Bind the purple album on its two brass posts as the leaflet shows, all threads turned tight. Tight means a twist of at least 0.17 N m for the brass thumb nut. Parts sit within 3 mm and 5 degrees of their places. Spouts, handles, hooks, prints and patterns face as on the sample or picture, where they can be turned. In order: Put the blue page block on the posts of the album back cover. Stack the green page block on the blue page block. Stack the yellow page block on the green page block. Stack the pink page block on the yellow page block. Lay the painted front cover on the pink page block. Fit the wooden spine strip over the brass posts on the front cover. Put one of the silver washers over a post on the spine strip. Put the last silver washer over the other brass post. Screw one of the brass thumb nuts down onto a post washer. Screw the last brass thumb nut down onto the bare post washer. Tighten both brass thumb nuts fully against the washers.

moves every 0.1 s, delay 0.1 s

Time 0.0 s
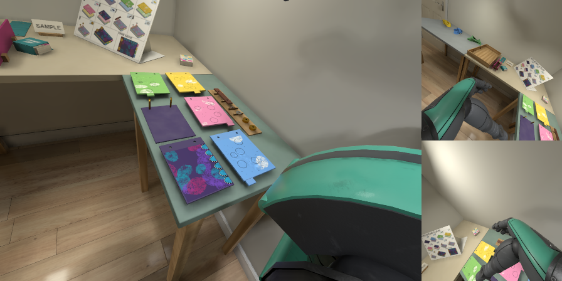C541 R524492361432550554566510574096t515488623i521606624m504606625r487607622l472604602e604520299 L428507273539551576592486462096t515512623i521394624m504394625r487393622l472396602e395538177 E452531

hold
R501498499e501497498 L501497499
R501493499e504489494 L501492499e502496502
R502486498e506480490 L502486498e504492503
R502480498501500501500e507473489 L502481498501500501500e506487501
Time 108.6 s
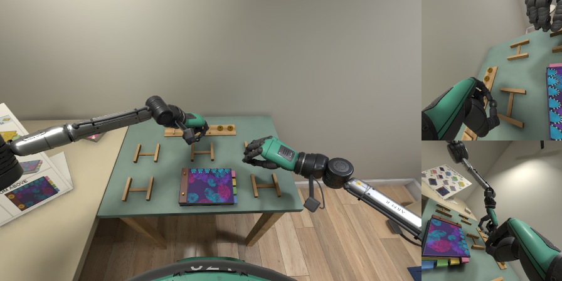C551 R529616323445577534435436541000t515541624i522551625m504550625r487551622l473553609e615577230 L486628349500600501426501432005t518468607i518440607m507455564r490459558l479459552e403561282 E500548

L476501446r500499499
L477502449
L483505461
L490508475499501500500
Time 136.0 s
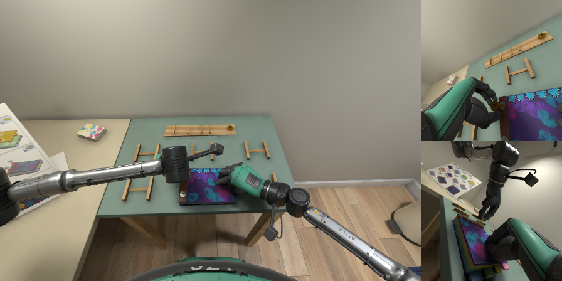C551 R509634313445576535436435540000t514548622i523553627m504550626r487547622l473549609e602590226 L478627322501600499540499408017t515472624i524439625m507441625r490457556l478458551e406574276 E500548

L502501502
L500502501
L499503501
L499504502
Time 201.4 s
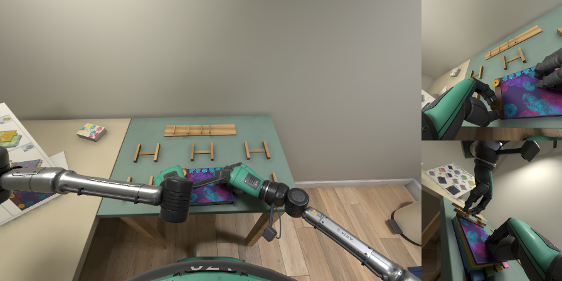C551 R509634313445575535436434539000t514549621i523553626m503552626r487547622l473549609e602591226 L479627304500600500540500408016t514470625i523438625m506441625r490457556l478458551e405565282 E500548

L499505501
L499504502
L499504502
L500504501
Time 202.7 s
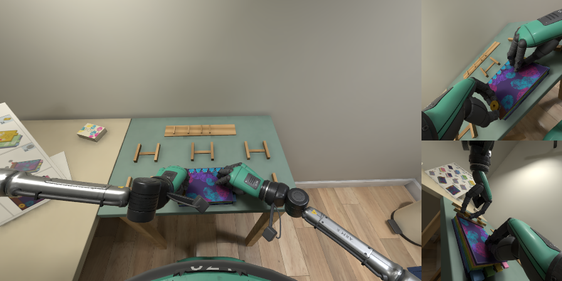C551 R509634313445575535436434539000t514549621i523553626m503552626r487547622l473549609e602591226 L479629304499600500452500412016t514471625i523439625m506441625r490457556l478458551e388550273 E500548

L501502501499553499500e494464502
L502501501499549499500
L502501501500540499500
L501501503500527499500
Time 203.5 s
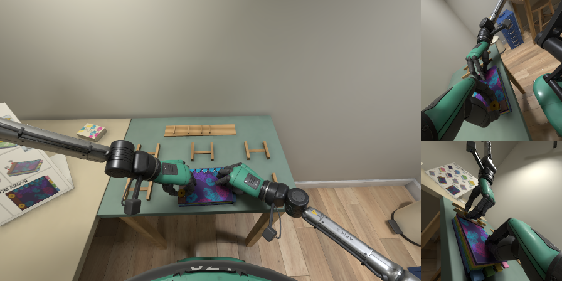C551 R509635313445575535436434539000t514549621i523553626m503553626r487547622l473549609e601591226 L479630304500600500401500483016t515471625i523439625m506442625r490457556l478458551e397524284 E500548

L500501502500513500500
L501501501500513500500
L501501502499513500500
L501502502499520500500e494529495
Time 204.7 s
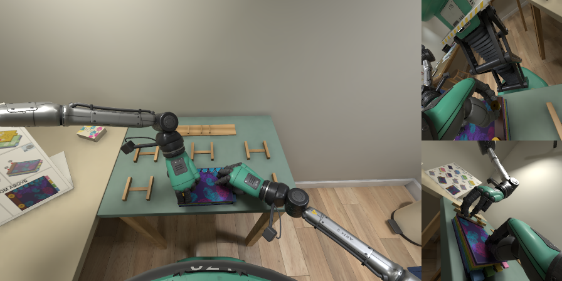C551 R509634313445575535436434539000t514549621i523553626m503553626r487547622l473549609e602591226 L480629303501600500487500599015t514470625i524438625m507441625r490457556l478458551e415543296 E500548

L500501501500558501500
L499500501500559501500e539492513
L499500501500559501500
L499500501501550501500
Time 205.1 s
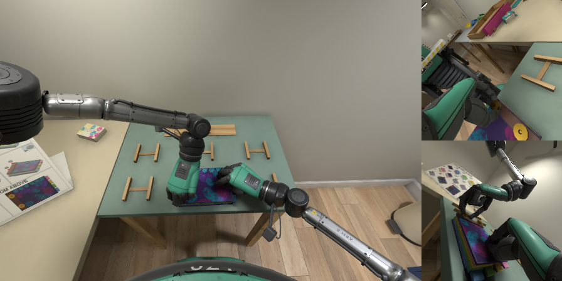C551 R509634313445575535436434539000t514549621i523553626m503553626r487547622l473549609e602591226 L479629303502600500564499577015t514470625i524438625m507440625r490457556l478458551e429540301 E500548

L500500501501529501500e514493503
hold
hold
hold
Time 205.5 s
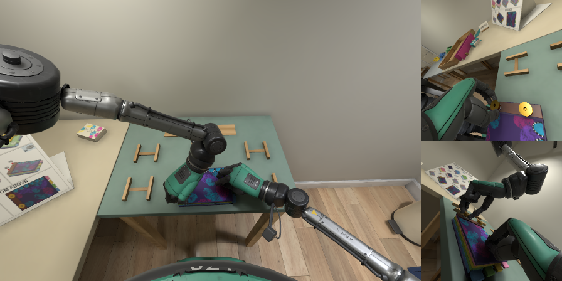C551 R509634313445575535436434539000t514549621i523553626m503553626r487547622l473549609e602591226 L479630303501600500581499559015t514470625i524438625m507440625r490457556l478458551e433539302 E500548

L500500502t501489497i499507498m499504498
L500499502500496500500t500498500i500501500m500501500
L500500502500477500500t500501500i500499500m500499500
L501500501500457500500t500501500i500498500m500499500e482508496
L501500502500445500500t500502500i500498500m500498500
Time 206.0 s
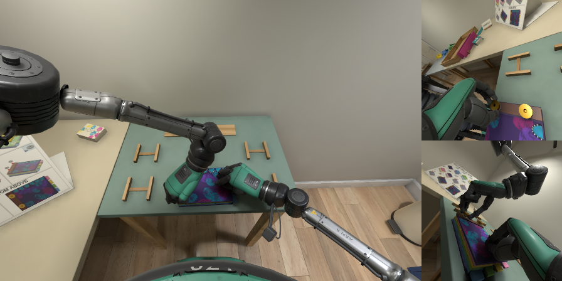C551 R509634313445575535436434539000t514549621i523553626m503553626r487547622l473549609e601591226 L479629303501600500567499574018t514471625i524437626m507439626r490457556l478458551e429541301 E500548

L500501502500442500500t501502500i500497500m500498500e467507490
L499501503499442499500t501504500i500496500m500496500
L499501502500442499500t501503500i500497500m500495500r500501501l500501501e459502483
L500501502500442499500t501501500i499500500r500501504l500500503
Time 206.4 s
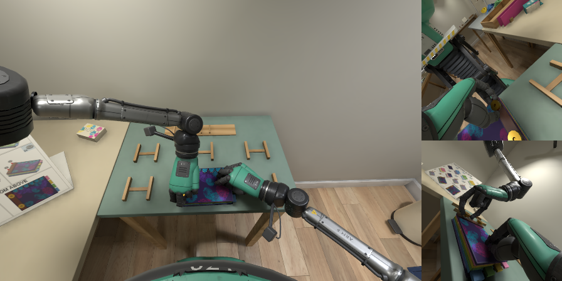C551 R509634313445575535436434539000t514549621i523553626m503553626r487547622l473549609e602591226 L480629303500600500493500600025t514474625i524433626m507436626r490457556l478458551e415543295 E500548

L500500502500442499500t501499500l500501504e456497475
L499500502500442499500i500501500r500501507l501503504
L499500502500443499500r500501505l501502505e461492471
L499501502500445499500t500499500r500501505
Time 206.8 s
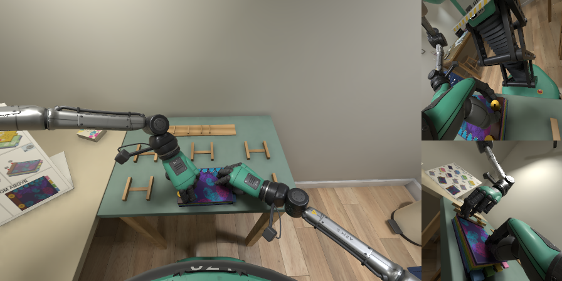C551 R509634313445575535436434539000t514549621i523553626m503553626r487547622l473549609e602591226 L480629304500600500422500563026t515474625i524433626m507433626r490459562l478460556e398541285 E500548

L499501502500448500500r500500502e476484479
L499500501500456500500r500500502l500500502
L500499501501466499500
L500499500500472499500e495491494
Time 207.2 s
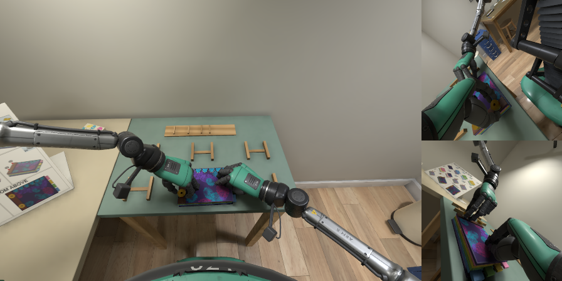C551 R509634313445575535436434539000t514549621i523553626m503553626r487547622l473549609e602591226 L479629304500600501400500495025t515473625i524433626m507433626r490459566l478461559e391534279 E500548

L501500500499474499500e489509487
L501501500499472499500e482530476
L499501501500466500500t500499499m500501499
L497501502500460501500
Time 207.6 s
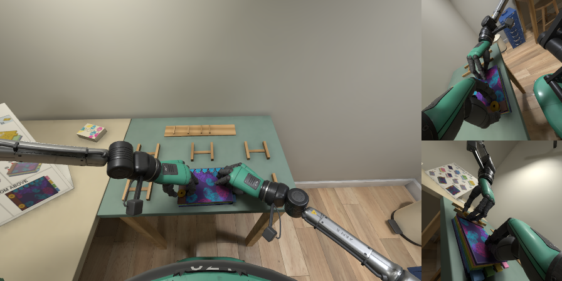C551 R509634313445575535436434539000t514549621i523553626m503553626r487547622l473549609e602591226 L480629304501600499407500462026t515474625i524433626m507433626r490459566l478461560e386543271 E500548

L498500503501455501500
L499500503501448501500e506532496
L500499502501443500500
L500499502501442500500e527535518
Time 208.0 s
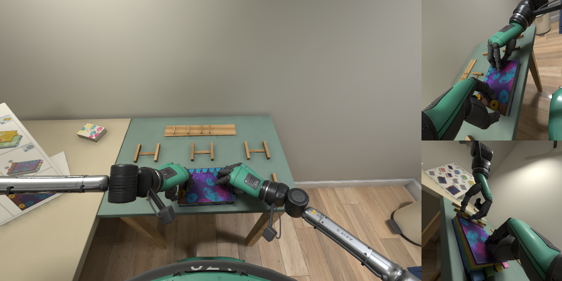C551 R509634313445575535436434539000t514549621i523553626m503553626r487547622l473549609e601591226 L479630304500600499450499413024t515473624i524433626m507434625r490459566l478461560e387556269 E500548

L500500501501442500500
L500501500500442501500e544539523
L500501499500454501500
L501500500500476502500
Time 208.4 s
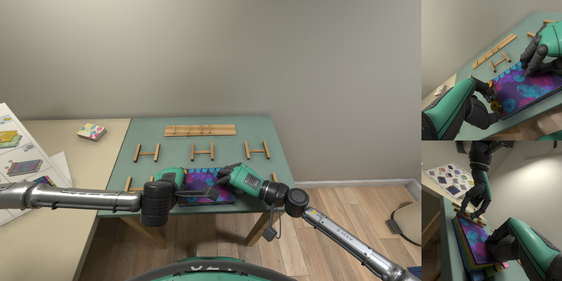C551 R509634313445575535436434539000t514549621i523553626m503553626r487547622l473549609e602591226 L479629304502600500528500404025t515473624i524433626m507434625r490459566l478461560e401570276 E500548

hold
L500501501499499501500
hold
hold
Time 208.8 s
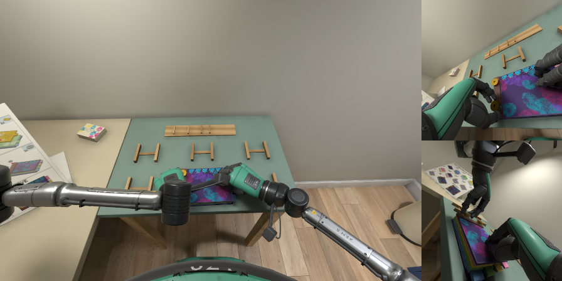C551 R509634313445575535436434539000t514549621i523553626m503553626r487547622l473549609e602591226 L479629304501600500540500409025t515473624i524433626m507434625r490459566l478461560e404572277 E500548

L500501501t500496500i500506499m500504500
L500502501
Lt500496500i500506500m500504500
L500501501500504500500t500501500i500499500m500505500
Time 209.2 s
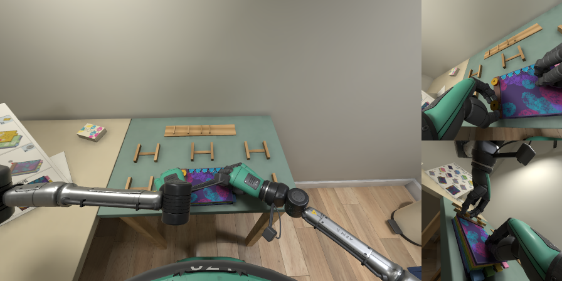C551 R509634313445575535436434539000t514549621i523553626m503553626r487547622l473549609e601591226 L479629304500600500540500408019t515471624i524437625m507437625r490459566l478461560e404572277 E500548

L500501501500523500500t500499500i499500500m499500500
L500502502500544500500t501492498i499503499m499502499r500500499l501500499e466469488
L500501502500555500500t501486496i499507498m500505497r500500497l501500497
L500500503499557500500t501482495i499508498m500507497
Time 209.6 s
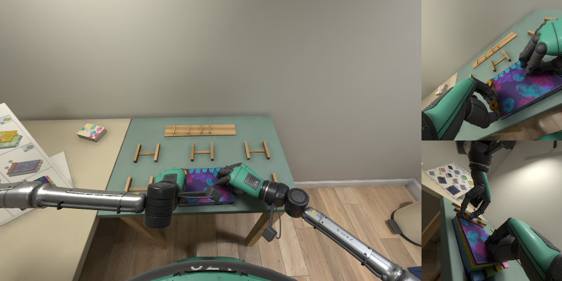C551 R509634313445575535436434539000t514549621i523553626m503553626r487547622l473549609e601591226 L479630304500600500491500400018t516470624i524437625m506438625r490459565l479461559e393562273 E500548

L500500503499558500500i499508497r500500497e471463482
L501500502499558499500i498509497r500500497l501500497
L501500502500551498500m500506498
L501500502500544498500r500500497e500469511
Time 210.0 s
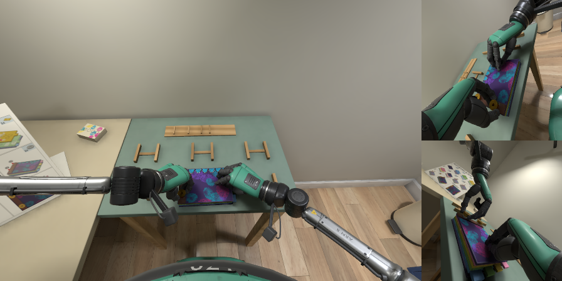C551 R509634313445575535436434539000t514549621i523553626m503553626r487547622l473549609e602591226 L479630304500600500419500442016t515470624i523438625m506439624r490460561l479461555e385549268 E500548

L501499502499540499500r500500497l500500498
L502499502500535500500t501486496i499508498m500505498l500500498
L501499503500530500500t500489497i500506499m500504499r500499497l500500498e516475522
L501500503500527500500t500488496l500499498e509492512
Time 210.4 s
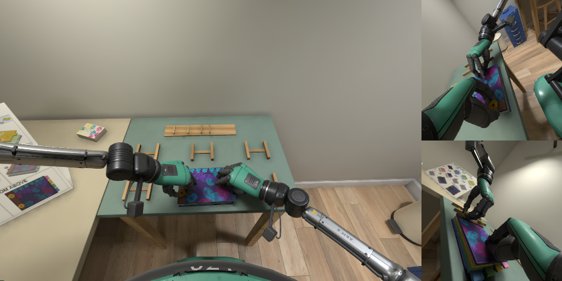C551 R509634313445575535436434539000t514549621i523553626m503553626r487547622l473549609e602591226 L479630304500600500402500481016t515470624i524438625m506439625r491460558l479461553e389536277 E500548

L501500502500528500500t500485495i499508497m500505498e505514504
L501500501499537500500t500484495i498509497r499499499
L502500500499547500500l500499499
L502500500499554500500r499499499
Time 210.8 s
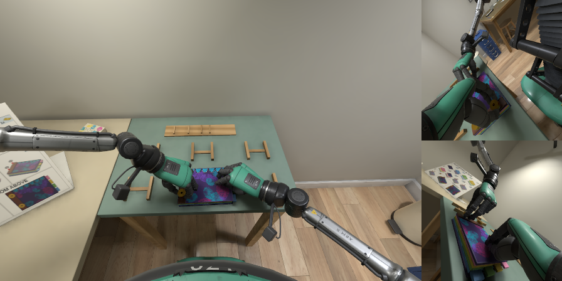C551 R509634313445575535436434539000t514549621i523553626m503553626r487547622l473549609e602591226 L480630304500600501405499531016t515469624i524437625m507439625r490458557l479459551e393542281 E500548

L502500500499557500500r500499499
L502499499499558500500e538507529
L502499499499558500500
L501499499499559501500e544501526
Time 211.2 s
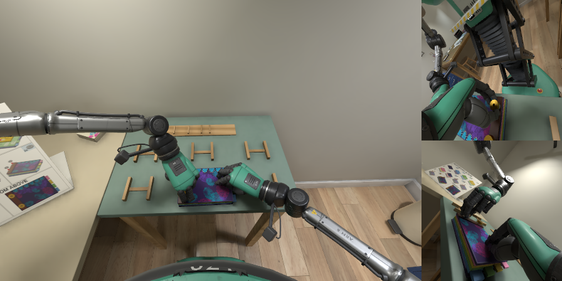C551 R509634313445575535436434539000t514549621i523553626m503553626r487547622l473549609e602591226 L480630304501600501456499590016t515469624i524437625m507440625r490458556l478459551e407545291 E500548

L501499499499559501500
L500499499499559502500e543497519
L500499499500558501500
L500499499500558501500e535491512
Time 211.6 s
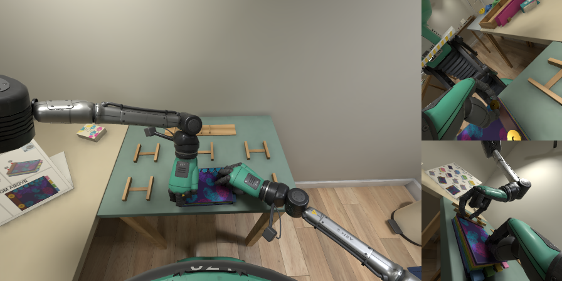C551 R509634313445575535436434539000t514549621i523553626m503553626r487547622l473549609e602591226 L480630303502600500535499594016t515469624i524437625m507439625r490458556l478459551e423544298 E500548

L499498500500558501500
L499498500500543502500
L500499500500521502500
L500499500500505501500
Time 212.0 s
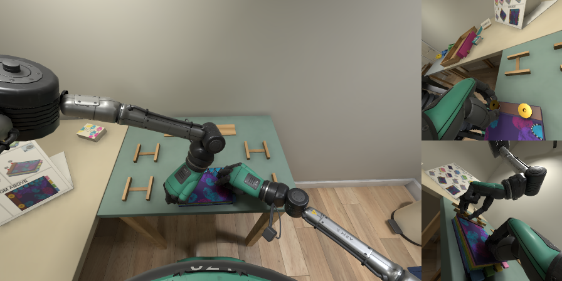C551 R508634313444575535436434539000t514549621i523553626m503553626r487547622l473549609e601591226 L479630303501600500581500559016t515469624i524437625m507439625r490458556l478459551e431542301 E500548

Lt499485495r500499500l500499500
Lt499490497i499506498m500502499
L500498501t499496499i500503499m500501499
L500498501500499500500t501500500i500499500m500499500r500501500l500501500
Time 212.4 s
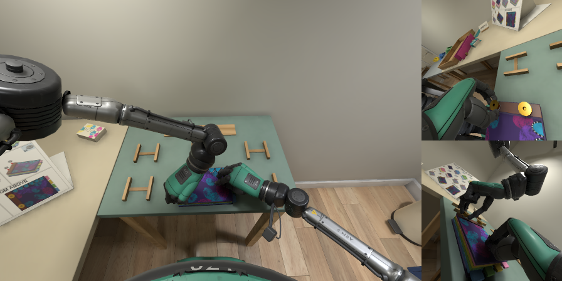C551 R509634313445575535436434539000t514549621i523553626m503553626r487547622l473549609e602591226 L479630303500600500581500559017t515470624i524437625m507439625r490457556l478458551e432542301 E500548

L500498501500484500500t500501500i500499500
L501499501500462500500t501501500i500498500m500498500e484505496
L500500501500447500500t500502500i500498500m500498500
L500501502500443500500i500498500m500498500e469507490
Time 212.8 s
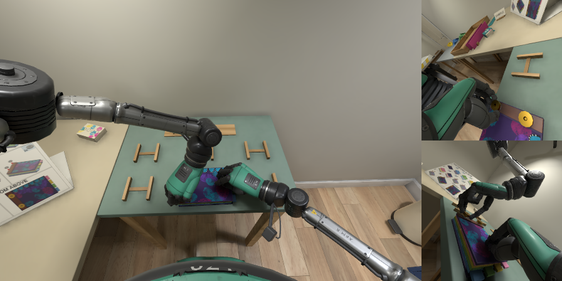C551 R508634313444575535436434539000t514549621i523553626m503553626r487547622l473549609e601591226 L480629303500600501539500592022t515473624i524435626m507437625r490458556l478459551e426544299 E500548

L500501502500442499500t501501500
L500501502500442499500e460504483
L500501502500441499500i500499500m500498500r500502502l501502502
L500501502500442499500t500499500e456498475
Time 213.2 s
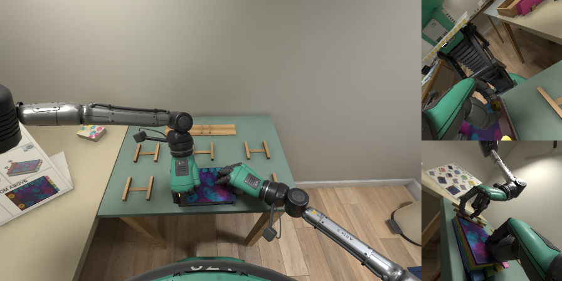C551 R509634313445575535436434539000t514549621i523553626m503553626r487547622l473549609e602591226 L480629303500600501469499595024t515474624i524434626m507436625r490459556l478460551e411545293 E500548

L500501502500442499500r500501502l501501502
L499500502500442499500r500500502l501500502e460494470
L499501501500444499500m500499500r500500502
L499501502500447499500l500500502e471488474
